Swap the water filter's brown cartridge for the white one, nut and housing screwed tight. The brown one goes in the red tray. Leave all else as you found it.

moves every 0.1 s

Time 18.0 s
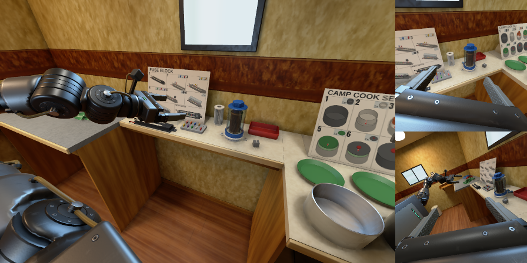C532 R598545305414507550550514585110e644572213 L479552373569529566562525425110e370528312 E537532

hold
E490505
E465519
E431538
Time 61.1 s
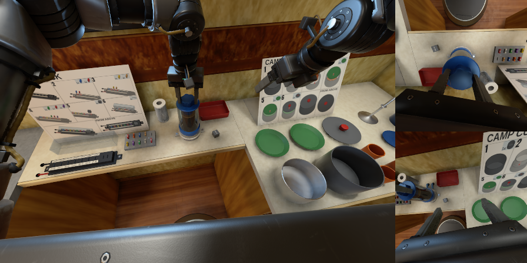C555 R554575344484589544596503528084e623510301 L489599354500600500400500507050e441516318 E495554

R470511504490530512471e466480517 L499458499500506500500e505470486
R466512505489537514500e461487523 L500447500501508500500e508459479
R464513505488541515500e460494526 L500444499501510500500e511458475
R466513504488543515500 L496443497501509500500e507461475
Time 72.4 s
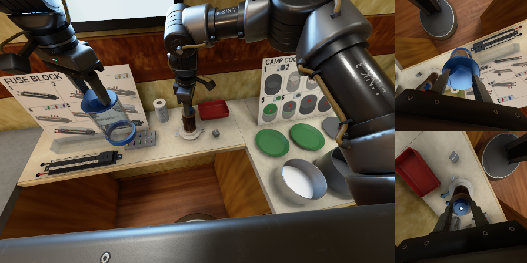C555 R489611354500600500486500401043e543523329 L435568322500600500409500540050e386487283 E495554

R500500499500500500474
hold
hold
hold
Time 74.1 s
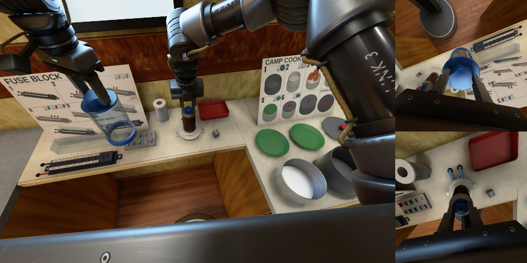C555 R489611354500600500599500513030e539513324 L434568322500600500409500540050e386488283 E495554

R500499500500438500500e500500500
R500499500500437500500e499498499
R500499500501437500500e500499499
R500499500501437500500e500500500
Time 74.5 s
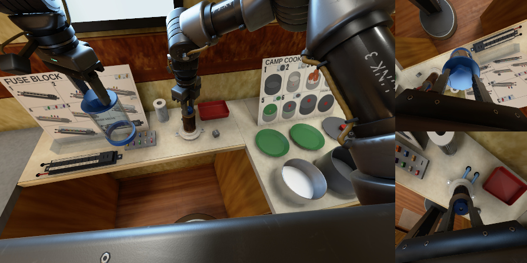C555 R489611354500600500548500588030e539513324 L434568322500600500409500540050e386487283 E495554

R500499500500438500500e501500500
R500499500500437500500e501501501
R500499500500437500500
R500499500500438500500e499498499
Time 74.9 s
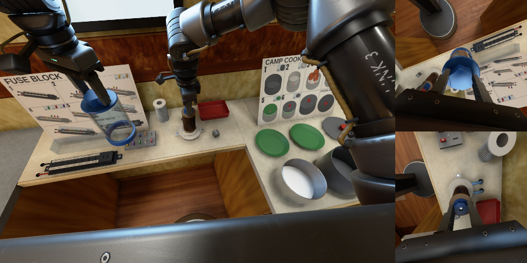C555 R489611354500600500467500594030e539513324 L434568322500600500409500540050e386487283 E495554

R500499500500437500500e501500500
R500499500500437500500
R500499500500437500500
R500499500500450500500
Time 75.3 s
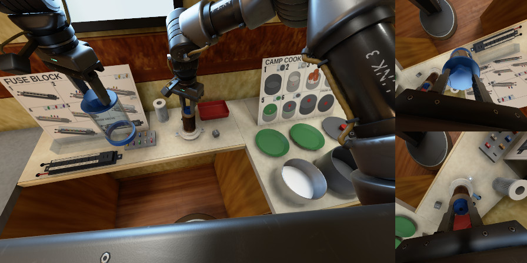C555 R489611354500600500408500540030e537511323 L434568322500600500409500540050e386487283 E495554

R500499500500472500500
hold
hold
hold
R500499500501500500513
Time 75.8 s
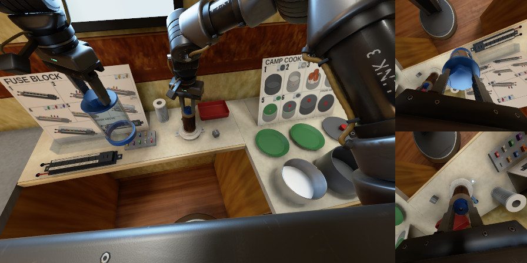C555 R489611354500600500403500525030e536510322 L434568322500600500409500540050e386487283 E495554

hold
hold
hold
R501500499500512500500
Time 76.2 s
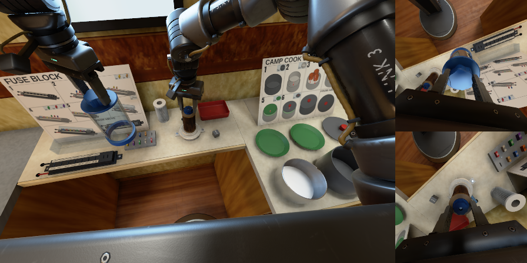C555 R489611354500600501403500525043e537509322 L435568322500600500409500540050e386487283 E495554

R501500500500535500500
R501500500500554500500
R500500500500561500500
R500500500500563500500
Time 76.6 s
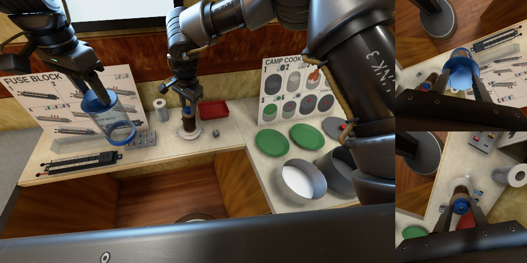C555 R489611354500600501434500575043e539513324 L435568322500600500409500540050e386487283 E495554

R500500499500563501500
R501500499500562501500
R501500500500562500500
R500500500500562500500
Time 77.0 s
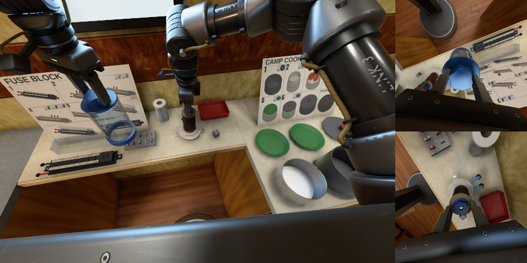C555 R489611354500600500512500599043e542519327 L434568322500600500409500540050e386487283 E495554

R499500500500562500500
R500500499500562500500e503509504
R500500500500562500500e501505502
R500500499500562500500e500500500
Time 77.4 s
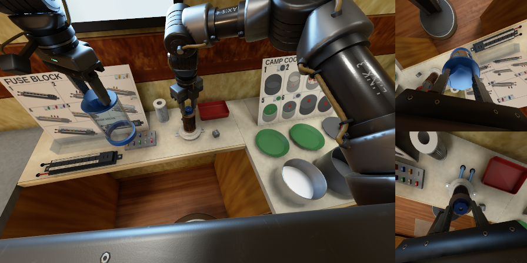C555 R489611354500600500575500567043e543523329 L435568322500600500409500540050e386487283 E495554

R500500499500563500500e499501500
R500499499500562500500e500500500
R500499500500562500500e500498499
R501500500500562500500e500500500
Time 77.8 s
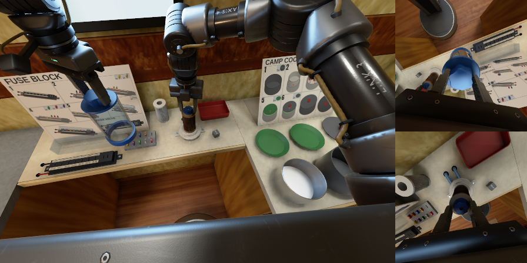C555 R489611354500600500599500489043e543523329 L435568322500600500409500540050e386488283 E495554

R501500500500562500500e499500500
R500500499500562500500e500500500
R500500500500563500500e499500500
R500500500500563500500e499498499
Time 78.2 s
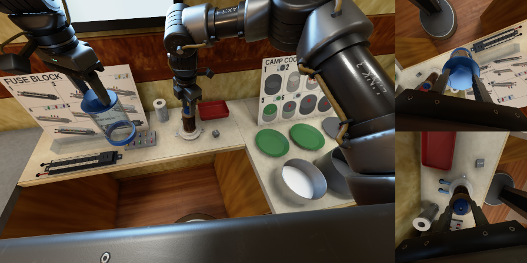C555 R489611354500600500559500419043e543523329 L434568322500600500409500540050e386487283 E495554

R500500500500563500500e500500500
R500500499500550500500
R500500499500528500500e501501500
R501500500500509500500
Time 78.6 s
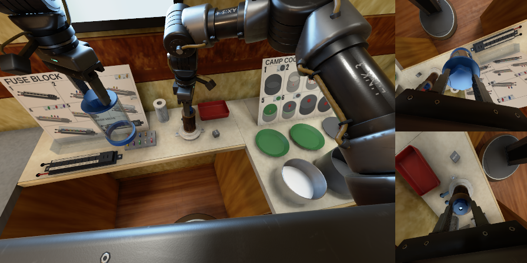C555 R489611354500600500487500401043e543524329 L435568322500600500409500540050e386488283 E495554

R501499500
R500499499500500500473
hold
R500500500
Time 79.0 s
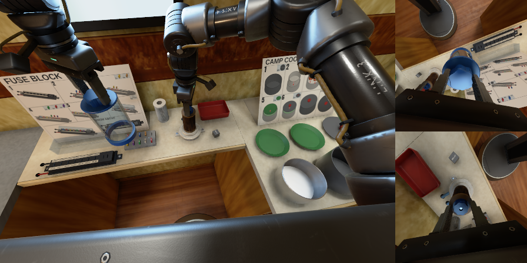C555 R489611354500600500486500401036e543523329 L435568322500600500409500540050e386487283 E495554

hold
hold
hold
R500500500500487500500
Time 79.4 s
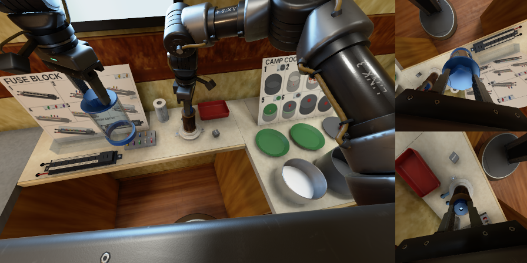C555 R489611354500600500486500401029e543523329 L435568322500600500409500540050e386487283 E495554

R500500500500465500500
R500500500500447500500
R500500500500439500500e495483493
R500500500500437500500
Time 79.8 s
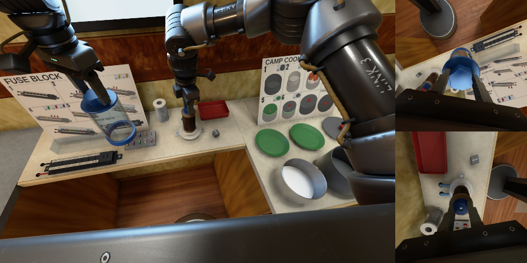C555 R489611354500600500552500415029e542519328 L434568322500600500409500540050e386488283 E495554

R500500500500437500500
R500500500500438500500
R500500500500438500500
R500500500500437500500e495492495
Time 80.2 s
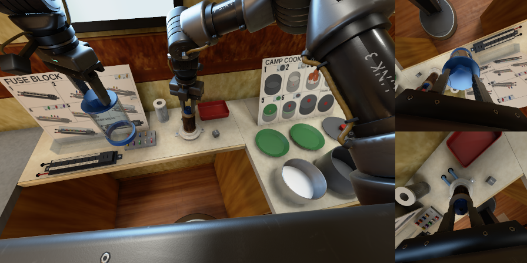C555 R489611354500600500598500482029e539514325 L434568322500600500409500540050e386488283 E495554

R500499499500437500500e497495497
R500499499500437500500e499497498
R500499499500437500500e499499499
R501499500500437500500e500501501
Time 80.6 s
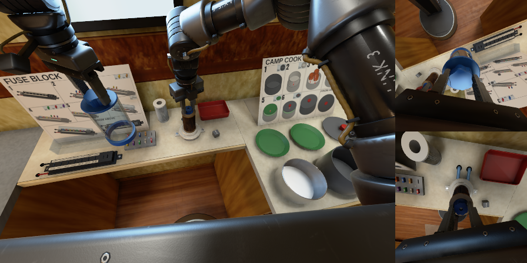C555 R489611354500600500585500552029e539512324 L434568322500600500409500540050e386487283 E495554

R501499500500438500500e499500500
R501499500500438500500e499499500
R501499500501437500500e500500500
R501499500501437500500e500501501
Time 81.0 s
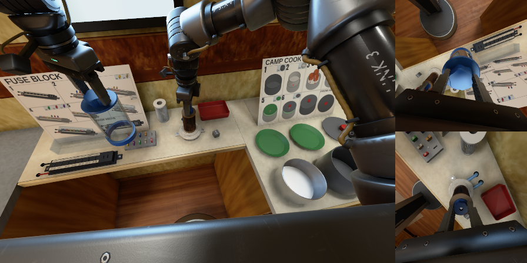C555 R489611354500600500508500600029e539512324 L435568322500600500409500540050e386487283 E495554

R501499500500437500500e499499499
R501499500500437500500e499499499
R501499500501437500500e499499499
R501499500501438500500e498498499
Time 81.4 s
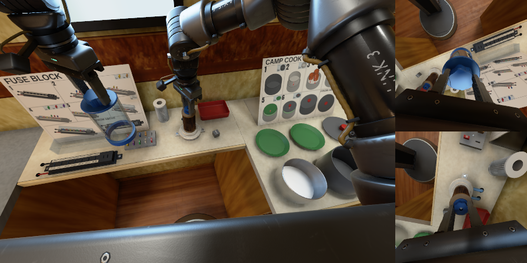C555 R489610354500600500431500572029e539512324 L435568322500600500409500540050e386487283 E495554

R501499500500438500500
R501499500500450500500
R500499500501472500500
hold
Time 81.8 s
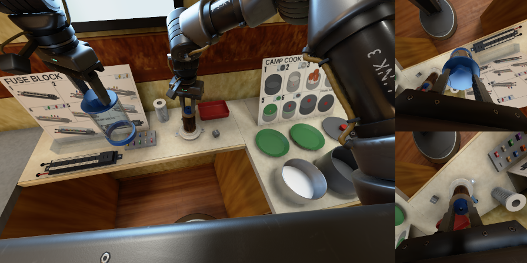C555 R489611354500600500403500526029e537510322 L435568322500600500409500540050e386487283 E495554

hold
hold
R501499500500500500514
hold
hold
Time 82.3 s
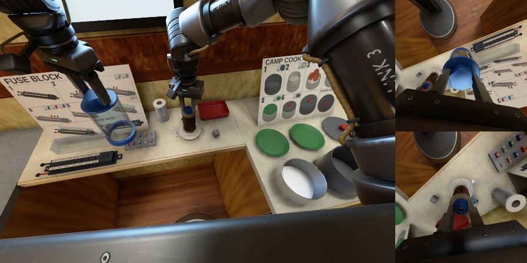C555 R489611354500600500403500525039e537510322 L435568322500600500409500540050e386487283 E495554

R500500500
R500500500501504500500
R500500500500523500500
R500500499500545500500
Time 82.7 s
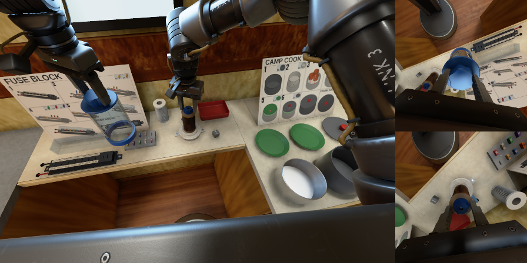C555 R489611354500600501404500529043e537510322 L434568322500600500409500540050e386487283 E495554

R500500499500559501500
R500500500500562500500
R500500500500563500500
R500500500500562500500
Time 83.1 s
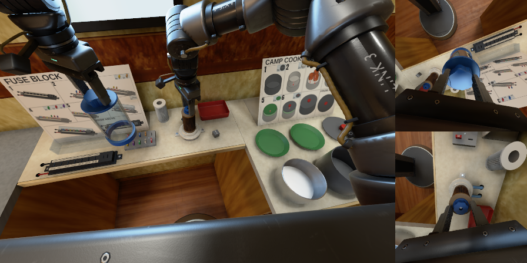C555 R489610354500600500451500587043e540516326 L434568322500600500409500540050e386487283 E495554

R500500499500562500500
R500500499500563500500
R501500499500563500500
R501500500500563500500e502509504
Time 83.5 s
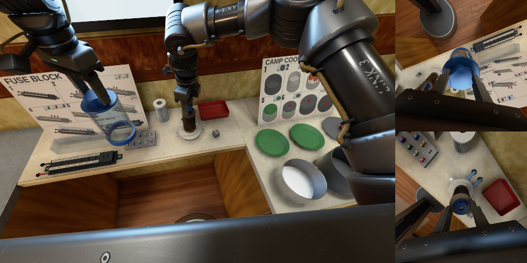C555 R489611354500600500541500591043e543522329 L435568322500600500409500540050e386487283 E495554

R500500500500562500500e501505502
R499500500500562500500e499500500
R499500499500562500500e499501500
R500499500500563500500e499498499
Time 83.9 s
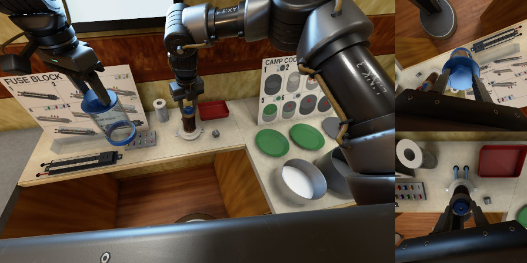C555 R489611354500600500595500531043e543523329 L435568322500600500409500540050e386488283 E495554

R501500499500563500500e500500500
R501500500500563500500e500500500
R500500499500563500500e499500500
R500499500500562500500e499500500
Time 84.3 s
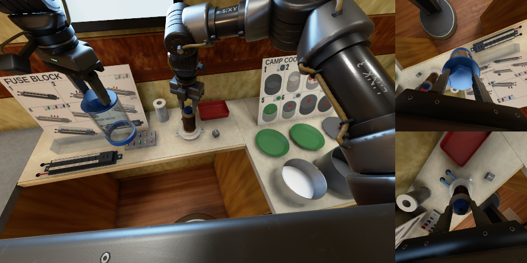C555 R489611354500600500586500450043e543523329 L434568322500600500409500540050e386487283 E495554

R500499500500562500500e499500500
R500500500500563500500e500498499
R500500499500563500500
R500500499500558500500e499498499
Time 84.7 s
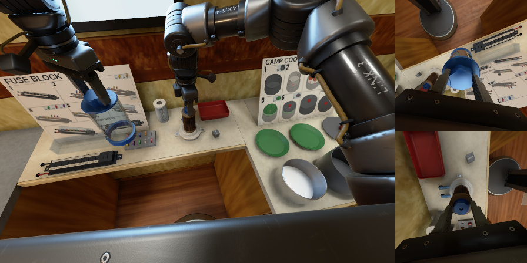C555 R489611354500600500531500405043e543523329 L435568322500600500409500540050e386487283 E495554

R501500500500539500500
R501499500500518500500
hold
R500500499500500500474
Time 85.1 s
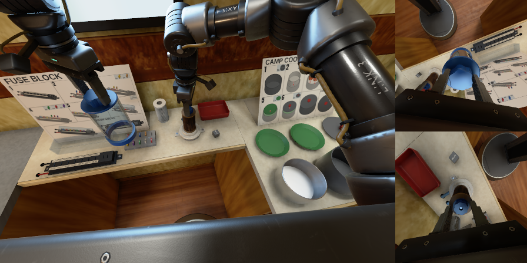C555 R489610354500600500485500401043e543522329 L435568322500600500409500540050e386487283 E495554

hold
hold
R500500500
hold
hold
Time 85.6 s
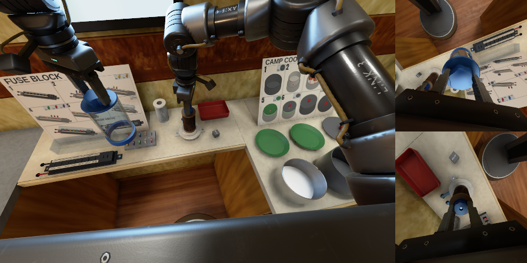C555 R489611354500600500486500401029e543522329 L435568322500600500409500540050e386487283 E495554

R500500500500496500500
R500500500500477500500
R500500500500455500500e496488495
R500500500500441500500
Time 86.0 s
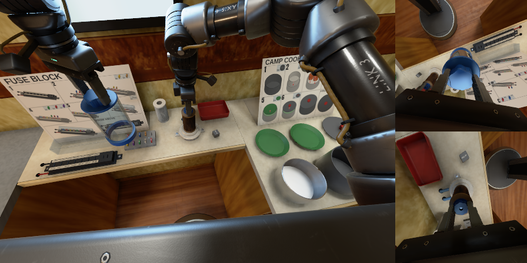C555 R489611354500600500514500401029e542520328 L434568322500600500409500540050e386487283 E495554

R500500500500438500500
R500500500500437500500
R500500500500437499500e492484491
R500500500500437499500
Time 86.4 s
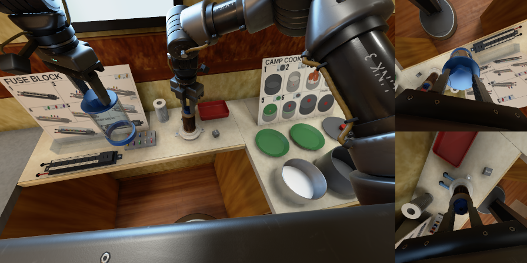C555 R489611354500600500583500444029e540515325 L434568322500600500409500540050e386487283 E495554

R500500500500438500500e494490494
R500500500500438500500e499496498
R500500500500437500500e500499499
R500500500500438500500e500500500
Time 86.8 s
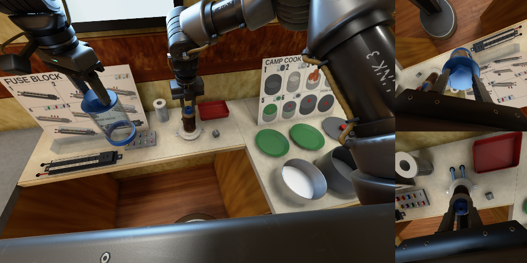C555 R489610354500600500594500534029e539512324 L435568322500600500409500540050e386487283 E495554

R500500500501438500500e500500500
R500499500501437500500e500499500
R500499500500437500500e500499499
R501499500500437500500e501500500
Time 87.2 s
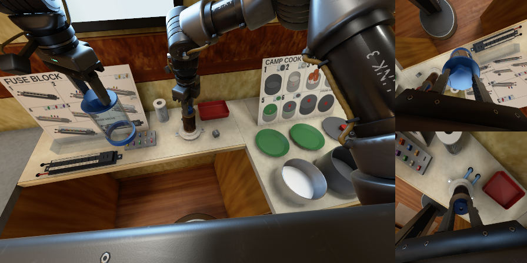C555 R489610354500600500539500592029e539512324 L435568322500600500409500540050e386487283 E495554

R501498500500437500500e500498499
R501498500500437500500e500498499
R500497500500438500500e500499500
R500497500500438500500e501500500
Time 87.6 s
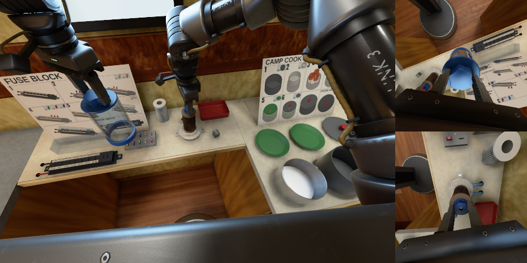C555 R489610354500600500457500590029e539512324 L435568322500600500409500540050e386488283 E495554

R500497500500438500500e500498499
R500496500500437500500
R500498500500441500500
R500499499500461500500
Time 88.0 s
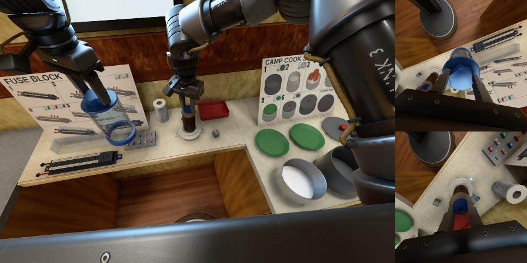C555 R489609354500600500408500540029e537510322 L434568322500600500409500540050e386487283 E495554

R501500499500482500500
R501500500
hold
hold
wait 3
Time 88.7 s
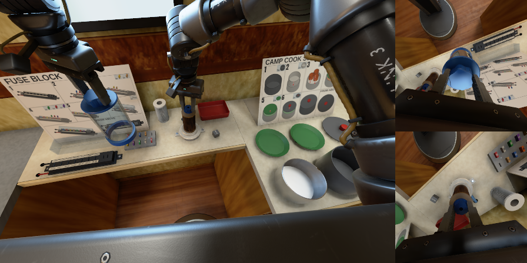C555 R489609354500600500403500525029e537509322 L435568322500600500409500540050e386487283 E495554

R500501499
hold
hold
hold
R500493500
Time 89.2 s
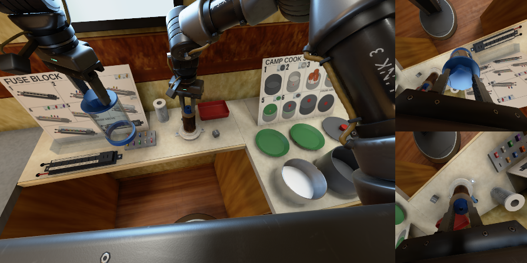C555 R489610354500600500403500525029e537509322 L435568322500600500409500540050e386487283 E495554

R502487500
R508482500500502500500
R517482499500506500500
R532487500500513500500
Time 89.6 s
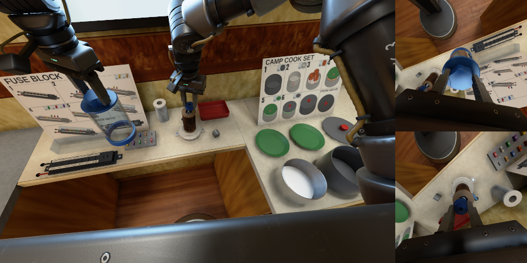C555 R492604354500600500404500528029e540505320 L435568322500600500409500540050e386487283 E495554

R546495500500521500500
R556501501500527500500
R559503501500531500500e557502507
R560503500500532500500e560507506
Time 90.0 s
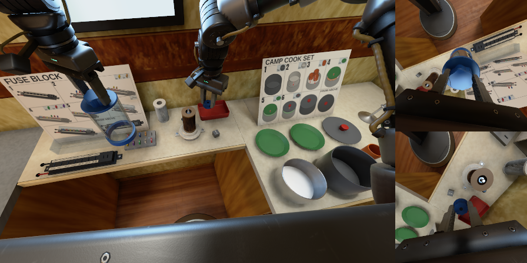C555 R511603354500600500418500558029e559503322 L434568322500600500409500540050e386488283 E495554

R559504500500532500500e559510504
R556511500500528500500e556519504
R552522500500524500500e549526505
R540536500500514500500e535531507
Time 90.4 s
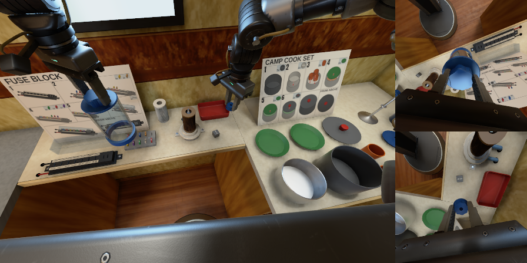C555 R533608354499600501446499584029e581510324 L434568322500600500409500540050e386488283 E495554

R527547500500506499500e524540511
R513556500
R504558500
R500555500
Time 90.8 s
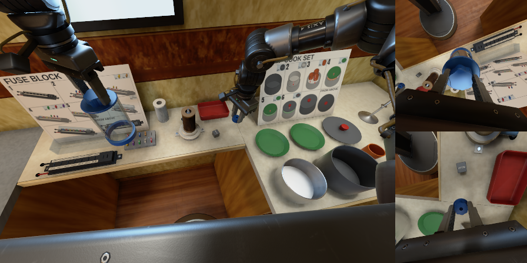C555 R540625354500600500451500587029e586526329 L434568322500600500409500540050e386487283 E495554

R500551499
R500541499e499534507
R500530500e503530504
R500519500
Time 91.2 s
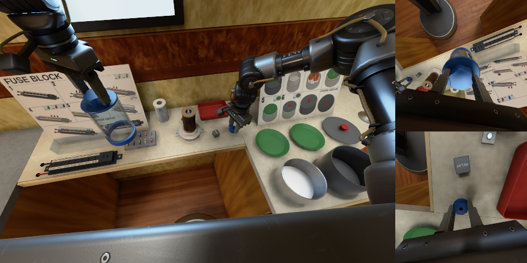C555 R540643354500600500451500587029e585539332 L435568322500600500409500540050e386487283 E495554

R500513500
R499506500
hold
hold
